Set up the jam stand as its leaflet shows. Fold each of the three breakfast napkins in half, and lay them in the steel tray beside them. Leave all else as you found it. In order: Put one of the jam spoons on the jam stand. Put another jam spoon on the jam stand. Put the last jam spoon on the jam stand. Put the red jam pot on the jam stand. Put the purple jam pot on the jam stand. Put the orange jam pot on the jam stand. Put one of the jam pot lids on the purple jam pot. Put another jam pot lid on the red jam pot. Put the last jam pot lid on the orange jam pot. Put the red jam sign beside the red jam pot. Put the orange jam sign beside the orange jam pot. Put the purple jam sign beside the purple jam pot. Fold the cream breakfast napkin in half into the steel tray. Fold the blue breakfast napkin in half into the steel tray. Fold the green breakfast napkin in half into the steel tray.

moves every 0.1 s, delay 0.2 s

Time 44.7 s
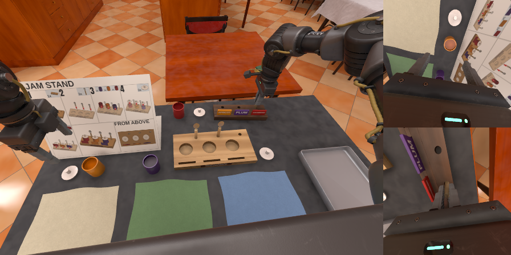C552 R573631393500600500499500600011e592537339 L407595308500600501489499599080e361504273 E493553

R500475500
R499469498
R496469493500499500500
R492474487
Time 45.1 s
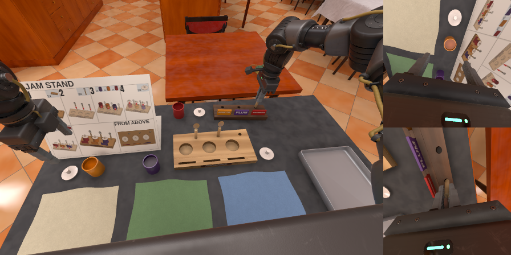C552 R573625393500600500499500600011e592534338 L407595308500600500489500599080e361504273 E493553

R485485477500498500500
R480495468499498500500
R477500464499497500500
R476502463500497500500
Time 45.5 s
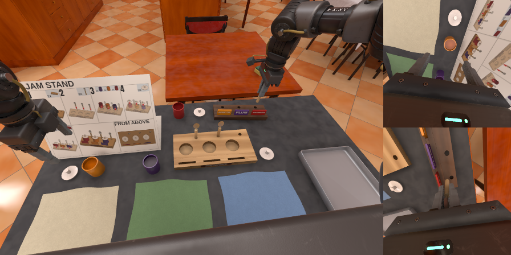C552 R570614387500600501497499600011e597526335 L407595308500600500489500599080e361504273 E493553

R475503462500498500500
R475503462499498500500
R476503462499497501500
R477503464499497501500e499498500
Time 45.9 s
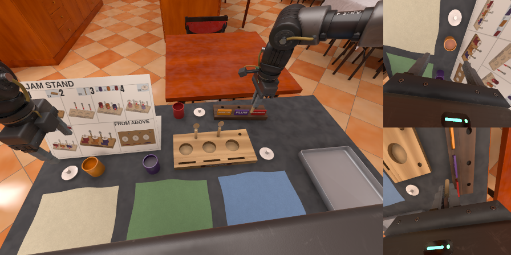C552 R559615371501600501493499600011e602525332 L407595308500600500489500599080e361504273 E493553

R481507470499498500500
R486511478
R492516488499499500500
R496519496
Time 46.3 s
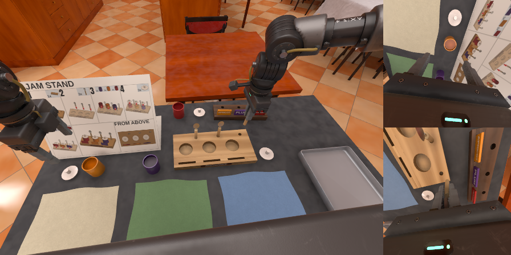C552 R550617355501600501489500599011e601526333 L407595308500600501489499599080e361504273 E493553

R499517499
R500513500500500501500
R500507500
hold
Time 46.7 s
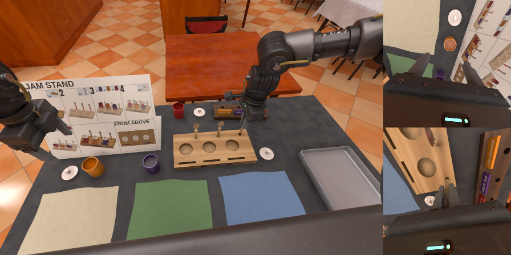C552 R548624352500600500488500599011e600530334 L407595308500600500489500599080e361504273 E493553

hold
hold
R500503500
R501506500
R501507500
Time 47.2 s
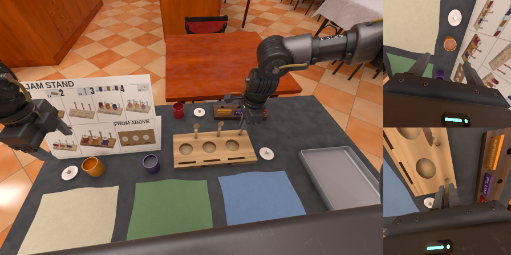C552 R548626353500600500488500599011e600531335 L407595308500600501489499599080e361504273 E493553

R500507500
R500507499
R500507499
R500506500
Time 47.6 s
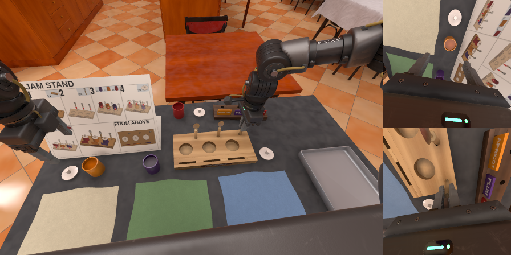C552 R548629353500600500488500599011e600533335 L407595308500600501489499599080e361504273 E493553

R500505500
R500503500
hold
hold
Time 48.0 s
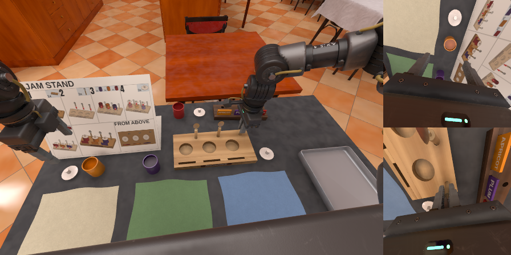C552 R548631352500600500488500599011e600535336 L407595308500600501489499599080e361504273 E493553

R501501500500500500521
hold
hold
R500501500
hold
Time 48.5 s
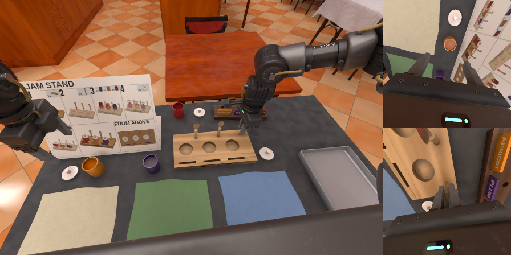C552 R548632352500600500488500599020e600535336 L407595308500600501489499599080e361504273 E493553

hold
hold
hold
R500492500
R500483500e501485497
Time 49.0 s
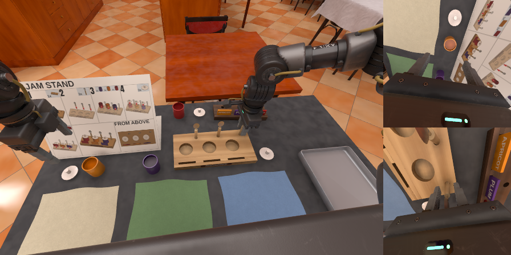C552 R548632352500600500488500599032e600535336 L407595308500600501489499599080e361504273 E493553

R500475499
R500469499
R500463500
R499460501500500500503
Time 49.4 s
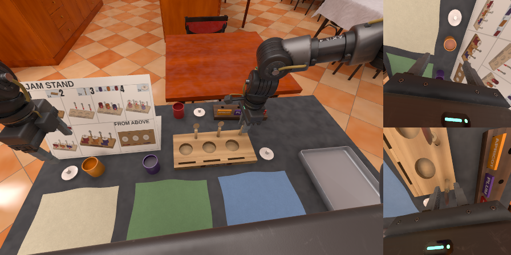C552 R548625352500600500488500599032e600530334 L407595308500600501489500599080e361504273 E493553

R494463503e493467492
R487470506499500500510e485469496
R477481512499500501500e477484504
R467492517500500502508e471495510
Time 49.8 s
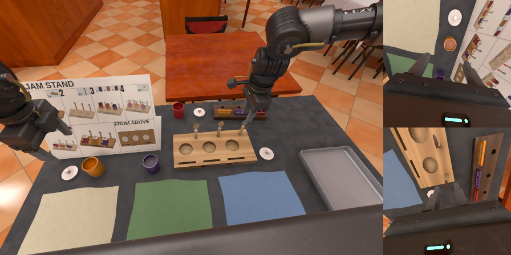C552 R546607353500600500488500599039e598516331 L407595308500600501489500599080e361504273 E493553

R462498520500500502500e466501513
R461500521500500502509e464502512
R461500520500500502500
R460500520500500503508
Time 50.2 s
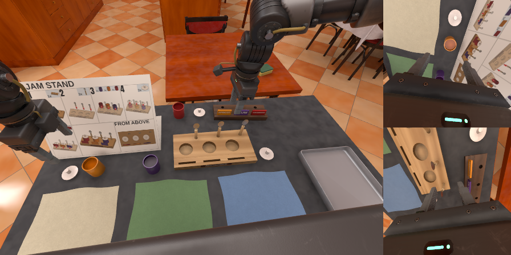C552 R534604359497600499488500599050e588515334 L407595308500600501489499599080e361504273 E493553

R460500521500500503500
R460501521500500502507
R461503520500500502500
R462506519501500502500
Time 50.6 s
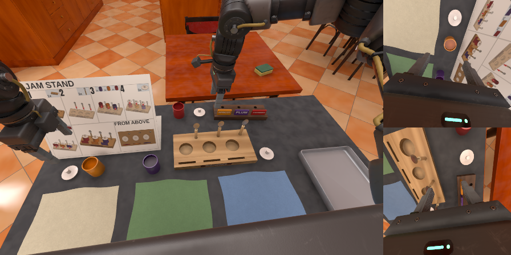C552 R514604369494600498489501599074e566517339 L407595308500600501489499599080e361504273 E493553

R463511518
R464516516
R464520516
R466521516
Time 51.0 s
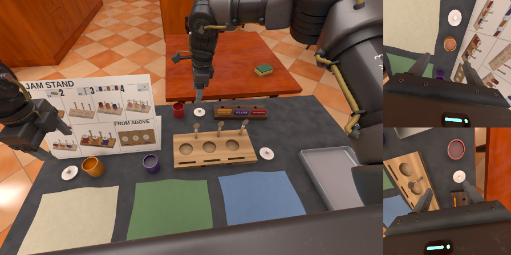C552 R499606377492600499488500599074e552521340 L407595308500600501489499599080e361504273 E493553

R470524514
R477527510
R486529506
R494530504
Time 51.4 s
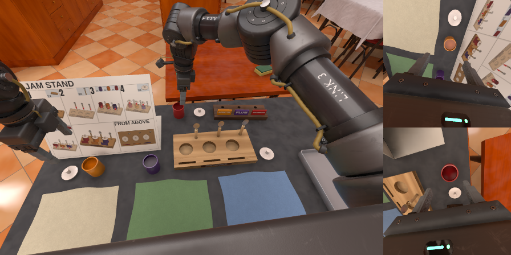C552 R484616383492600499488500599074e531532337 L407595308500600501489499599080e362504273 E493553

R499528502e496517500
R500524500
R500518500
R500513500
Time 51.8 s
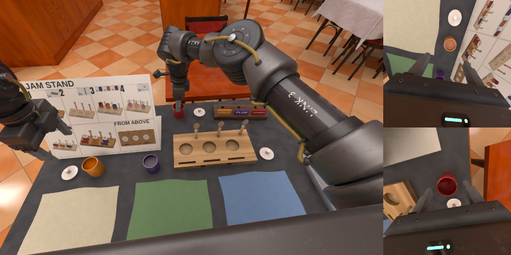C552 R480628385492600499488500599074e523543336 L407595308500600501489499599080e361504273 E493553

R500507500
R501502500
hold
hold
